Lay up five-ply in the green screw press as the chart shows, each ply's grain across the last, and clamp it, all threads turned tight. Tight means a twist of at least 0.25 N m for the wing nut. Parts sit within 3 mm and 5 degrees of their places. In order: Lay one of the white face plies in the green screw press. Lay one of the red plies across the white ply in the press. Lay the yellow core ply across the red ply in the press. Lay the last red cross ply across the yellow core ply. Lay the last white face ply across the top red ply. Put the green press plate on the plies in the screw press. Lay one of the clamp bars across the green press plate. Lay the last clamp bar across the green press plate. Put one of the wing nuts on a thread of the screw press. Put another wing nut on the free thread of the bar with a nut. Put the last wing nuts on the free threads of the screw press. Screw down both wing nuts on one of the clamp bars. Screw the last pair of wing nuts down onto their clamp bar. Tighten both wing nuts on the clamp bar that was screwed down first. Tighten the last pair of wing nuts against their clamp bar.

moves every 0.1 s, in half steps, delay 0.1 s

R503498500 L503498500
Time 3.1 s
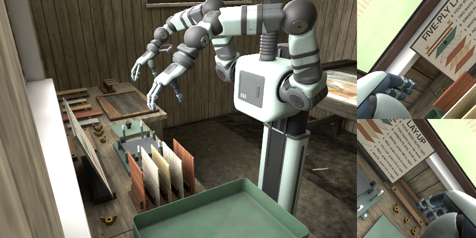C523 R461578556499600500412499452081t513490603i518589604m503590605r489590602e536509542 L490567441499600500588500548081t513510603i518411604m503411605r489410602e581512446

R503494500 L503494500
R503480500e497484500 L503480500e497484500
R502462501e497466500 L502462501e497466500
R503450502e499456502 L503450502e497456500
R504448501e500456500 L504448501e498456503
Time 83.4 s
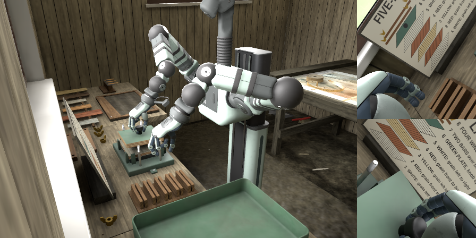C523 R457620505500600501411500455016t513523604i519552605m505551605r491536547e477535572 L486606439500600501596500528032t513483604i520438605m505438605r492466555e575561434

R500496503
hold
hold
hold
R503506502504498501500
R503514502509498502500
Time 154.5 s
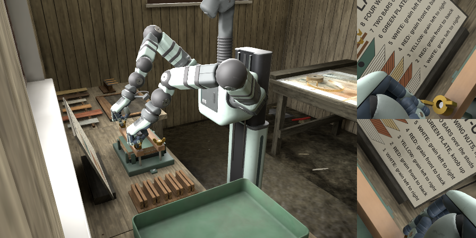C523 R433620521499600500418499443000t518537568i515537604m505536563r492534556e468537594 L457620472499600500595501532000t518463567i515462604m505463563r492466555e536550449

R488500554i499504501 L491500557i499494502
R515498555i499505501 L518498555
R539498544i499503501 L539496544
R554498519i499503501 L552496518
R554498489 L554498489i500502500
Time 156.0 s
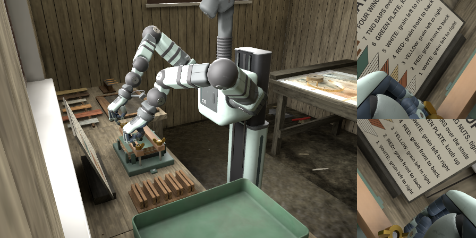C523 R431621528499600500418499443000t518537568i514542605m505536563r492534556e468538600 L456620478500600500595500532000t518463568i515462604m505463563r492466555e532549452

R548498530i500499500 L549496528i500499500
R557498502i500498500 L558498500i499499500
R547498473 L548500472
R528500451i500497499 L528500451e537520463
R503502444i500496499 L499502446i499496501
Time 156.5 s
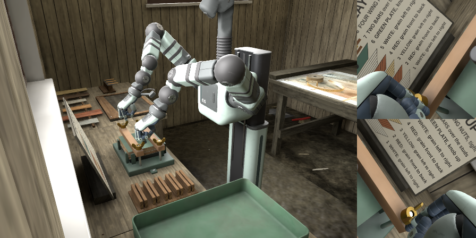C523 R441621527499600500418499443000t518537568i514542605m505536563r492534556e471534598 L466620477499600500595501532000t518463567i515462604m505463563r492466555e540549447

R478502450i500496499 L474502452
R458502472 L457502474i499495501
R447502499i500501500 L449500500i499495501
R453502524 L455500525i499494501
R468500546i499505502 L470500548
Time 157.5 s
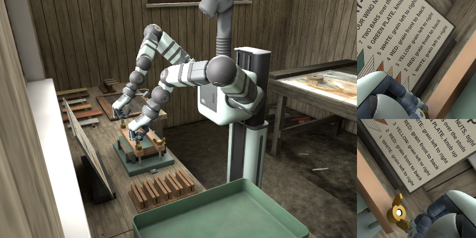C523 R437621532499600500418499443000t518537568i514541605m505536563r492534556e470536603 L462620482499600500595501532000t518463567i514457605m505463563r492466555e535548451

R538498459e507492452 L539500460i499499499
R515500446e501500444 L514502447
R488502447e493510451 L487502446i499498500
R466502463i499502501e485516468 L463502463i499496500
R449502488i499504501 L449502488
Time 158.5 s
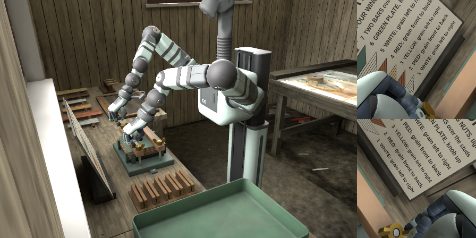C523 R431622528499600500418499443000t518537568i514543605m505536563r492534556e468538600 L456622478500600500595500532000t518463567i514458605m505463563r492466555e532551451

R537498527i499501500 L539496528
R541498509i500499500 L540496511i499497500
R537498496 L538498497i499498500
R531498486i500498499 L533498488
R528498481 L526500483i500503499
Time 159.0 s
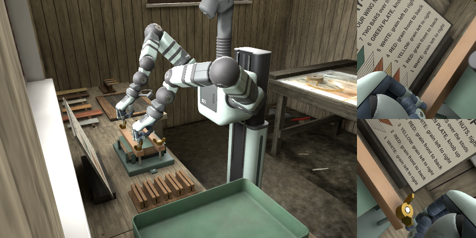C523 R438622531499600500418499443000t518537568i513546606m505536563r492534556e470536602 L463621481499600500595501531000t518463567i513451607m505463563r492466555e535549450

R526498477i500496499 L523500477i500505498
R525498471i501495499 L521500471i500506498
R524496466i501494498 L520500465i500506498
R521496461i501494498 L518502458i500507497
R519496459 L516502457i500507497
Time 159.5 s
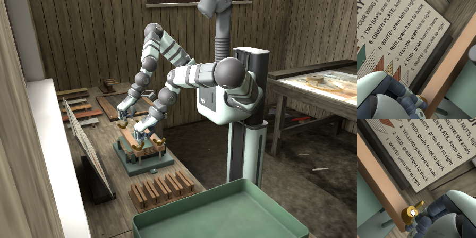C523 R440622530499600500417499445000t518537568i514543605m505536563r492534556e471534598 L465621480499600501596501530000t518463567i514452607m505463563r492466555e539550447

Ri501494498
R520496465i500497499 Li499505498
Li498505498
Ri500497499 Li498506497
hold
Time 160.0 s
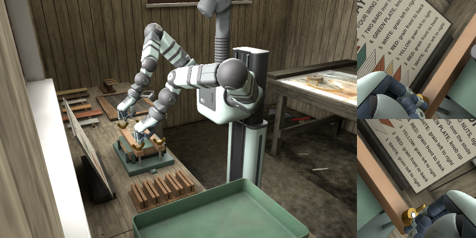C523 R440622529499600500417499445000t518537568i514540604m505536563r492534556e471534595 L465621479498600501596501529000t518463567i516453606m505463563r492466555e542551445

R515496478 L514502473i498507497
R504496498 L510502487i498507497
R499488507 L504502498i499508497
R499476507 L496502505i499509496
R509464512i500498499 L495492506i500509496
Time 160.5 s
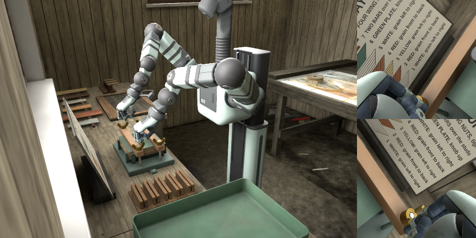C523 R440620529499600500418499443000t518537568i515538604m505536563r492534556e471534600 L464621480499600501595501531000t518463567i514457605m505463563r492466555e538549448

R524462524 L498476506i500507497
R546470539i500502501 L510464513i500504498e503486510
R567486550e527486544 L530464524i499499500e512482507
R565508544i499503501e516494528 L556474536i499497501e521478506
R546530526 L578486546i499495502
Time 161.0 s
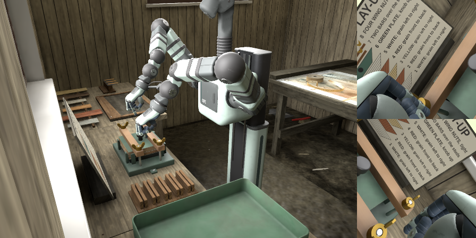C523 R452616539499600500418499443000t518537568i515539604m505536563r492534556e478530611 L470614485499600500595501532000t518463568i515463603m505463563r492466555e539544451

R528538510 L576508537
R516532502 L554530519i500499500
R512518497 L531536509i500499500
R519506492 L518530504
R524500489 L514518496i500500501
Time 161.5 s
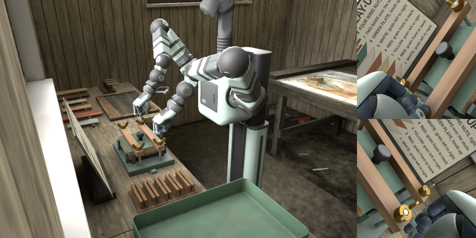C523 R456622540499600500418499443000t518537568i514540604m505536563r492534556e476531607 L481620490499600500595501532000t518463567i515460604m505463563r492466555e541542452

R523498487 L517508488
R518498484 L516500482
R515498478i500501500 L513498480
R514498473 L510500477i500499500
R515498468 L509500476
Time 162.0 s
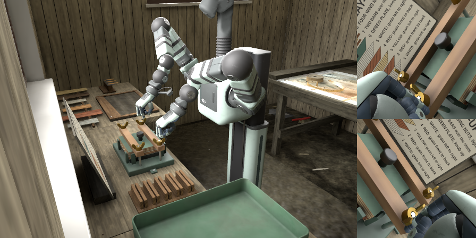C523 R459622539499600501417499444000t518537568i514541605m505536563r492534556e479528601 L484621487499600499595501531000t518463567i515462604m505463563r492466555e545545448

R514498466i500503501 L505500474
R514498466i500498500 L504500470
L505500468i499498501
hold
hold
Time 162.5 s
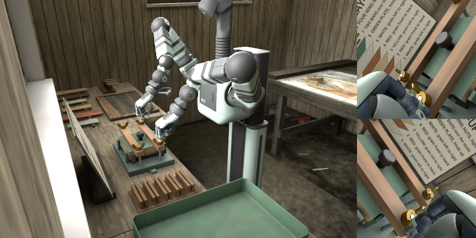C523 R458622538499600500417499445000t518537568i514542605m505536563r492534556e479528599 L484621487499600500595501530000t518463568i516465603m505463563r492466555e547547446

Ri501497499 Li498495502
Ri501497499 Li498493502
Ri501497499 L508500471i498492503
Ri501497499 Li498492503
Li497491503
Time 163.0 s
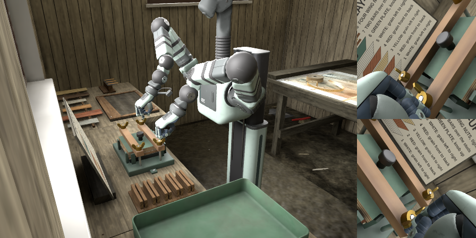C523 R458622538499600501417499445000t518537568i514541605m505536563r492534556e479528599 L484621486499600500595501530000t518463568i516465603m505463563r492466555e547547446

Li497490503
R515498481i501496499 L508500483i497489504e484496510
R507498501 L506500505i496486504e467486525
R503490510i501496498 L504492514i496486504
R503478510 L500476513i496488503
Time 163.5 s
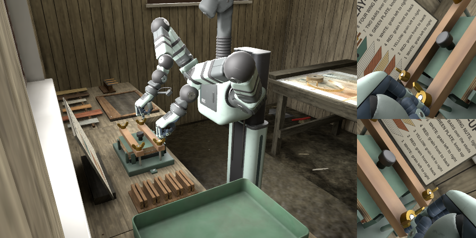C523 R458622538499600500418499443000t518537568i515540604m505536563r492534556e478529603 L485621487500600500595501532000t518463567i514460604m505463563r492466555e544545448

R493458515499496502500 L498456496498500503500i497491502
R476442524499496504500i500498499e499516573 L501440470496502505500
R457434538497494508500i499500500e480542596 L504434440494506508500
R444436548496492512500i500501500e470568609 L506436418494510511500i501505499
R437438554494490513500i500502501e472582603 L509440408493510512500i502510497
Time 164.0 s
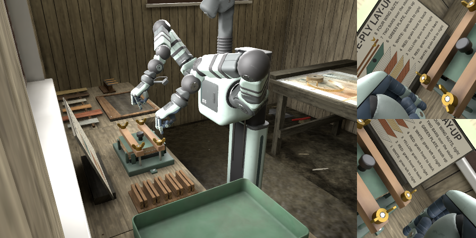C523 R450607546494600497421493439000t518536568i515536603m505536563r492534556e476537625 L485607477494600497596507527000t518463567i513452607m505463563r492466555e559546443

R438444556494490513500e485578587 L511442409493508512500
R451454546496492512500e496556560 L510452426494506511500i501504499
R468468531i499502501e497536533 L506468451495506506500i500502500
R483482515499498504500e494522513 L504484472
R493494505 Li499500500
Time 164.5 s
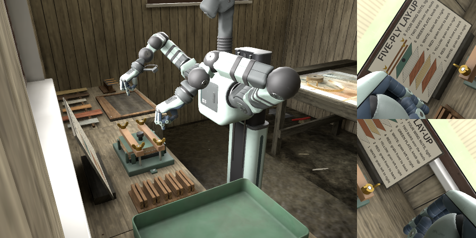C523 R438597556486599493425485435000t518537568i515539604m505536563r492534556e474551640 L486596460486599493597515521000t518463567i515461604m505463563r492466555e574555437

Li500499500
hold
hold
L502498501i500501500
R501500498 L499500502
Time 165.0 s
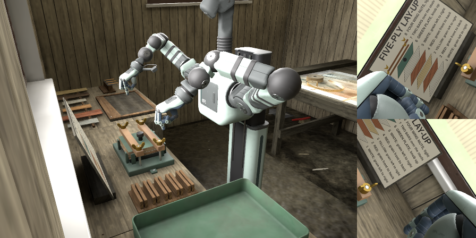C523 R438597556486599493425485435000t518537568i515539604m505536563r492534556e474551640 L486596460486599493597515521000t518463567i515460604m505463563r492466555e574555437

R500508487501502498500 L490506510i500501500
R498520470502504494500 L480514519501498498500i500499500
R493538444505506491500 L460528535504494495500
R488554424506508489500 L443538547506492492500
R487562413506510487500 L431546555506492489500
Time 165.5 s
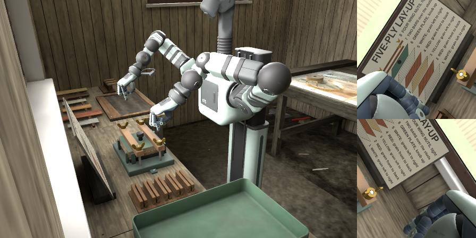C523 R436604545491600497422492438000t518537568i515539604m505536563r492534556e469545627 L478602467490599495596511525000t518463567i515462604m505463563r492466555e562550440

R490564416506510487500 L429548558506492489500i500499500e387480540
R499562440502508491500 L429548561506492489500e387494543
R509558466501506496500 L437546557506494492500i500499500
R510544490 L462548541504496495500i500499500
R514528498 L490550523
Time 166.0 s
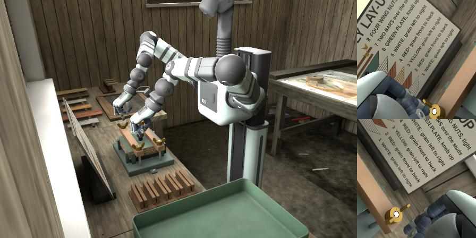C523 R436620531499600501418500443000t518537568i515539604m505536563r492534556e462546607 L461615480499600500595501531000t518463567i515462604m505463563r492466555e536548451

R519512495 L507540508i499497501
R524502489e496504486 L513526500
R524498486 L518510494i500499501
R518498486 L523502490i500499500
R514498483i500502501 L523498487i500499500
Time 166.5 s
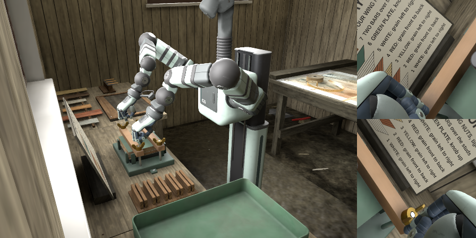C523 R440622529499600501417499444000t518537568i515539604m505536563r492534556e461546604 L463621481499600500595501531000t518463567i515461604m505463563r492466555e536550449

R513498477 L519498482
R514500470 L515500478
R513500467 L513500474i499497501
R514502470 L509502469
Ri499505502 L507502465
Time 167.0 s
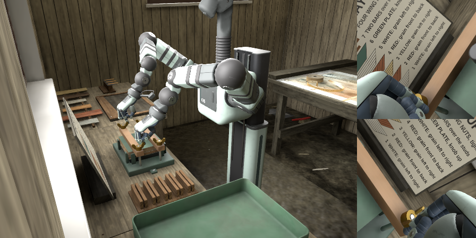C523 R440622529498600500417499444000t518537568i515537603m505536563r492534556e462545600 L465621480499600500595501530000t518463567i515460604m505463563r492466555e539551446

L509502463498496499500i499498501
Ri499507502 Li499498501
Ri499506502 L509500466i499499501
R515502471 Li499500500
Li499499500
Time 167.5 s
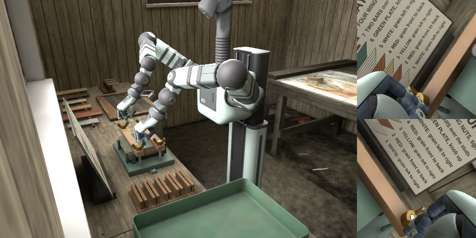C523 R440622528498600500417499444000t518537568i515537603m505536563r492534556e462545600 L465621479499600501595501530000t518463567i515462604m505463563r492466555e541552445

Ri499507502
R514502476i499508502 L508500473
R509502492 L505500491i499500500
R502498507 L498498506i498499500
R500488510i499508502 L495484509
R499470512500498500500i499508502 L502464504i499500500
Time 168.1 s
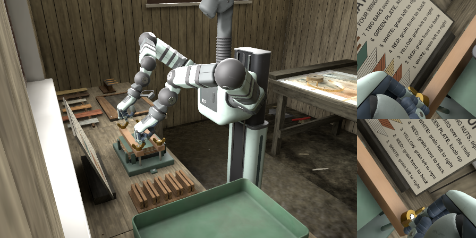C523 R440621529499600501418499443000t518537568i515540604m505536563r492534556e462545604 L465621479499600500595501532000t518463567i515462604m505463563r492466555e538549448

R499448524498496503500i499508502 L517444488498502503500i498499501e531486494
R498436547498496506500i499504501 L536434470495506506500i498498501
R499432568497492510500i500499500 L557434453494508511500i499499500
R500434584494490513500i500498499 L571436439493508512500i500499500
R500440587494490513500i500498499 L574440436493510512500
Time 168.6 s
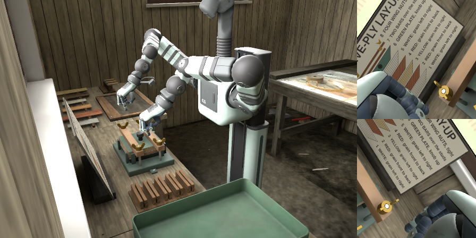C523 R439606543492600497421492439000t518537568i514542605m505536563r492534556e469544624 L475605470492600496596508527000t518463567i514460604m505463563r492466555e557548442

R499446578496492512500 L566446442494510511500i500501500
R499460556497494508500i500498500e520534565 L548462456497506508500i500500501
R500476533499496504500 L528478474498504503500
R498492516 L511490489
Ri500501500
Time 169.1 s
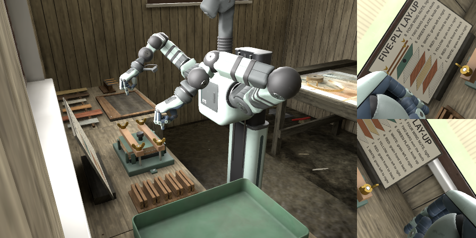C523 R438597556486599494425485435000t518537568i515539604m505536563r492534556e474551640 L486596460486599494597515521000t518463567i515461604m505463563r492466555e574555437

R502498501 L503498500
hold
hold
hold
hold
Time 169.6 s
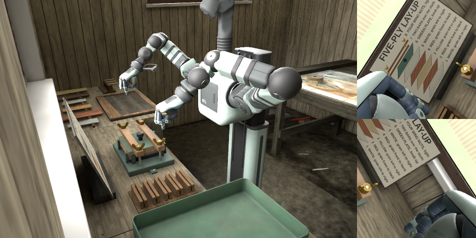C523 R438597556486599494425485435000t518537568i515541604m505536563r492534556e474551640 L486596460486599493597515521000t518463567i515461604m505463563r492466555e574555437

hold
hold
hold
hold
hold
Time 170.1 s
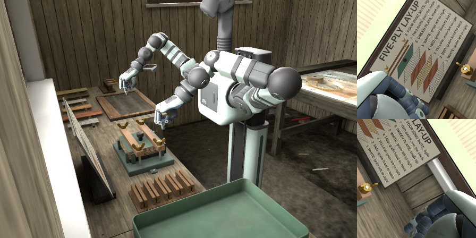C523 R438597556486599494425485435000t518537568i515541604m505536563r492534556e474551640 L486596460486599493597515521000t518463567i515461604m505463563r492466555e574555437

done
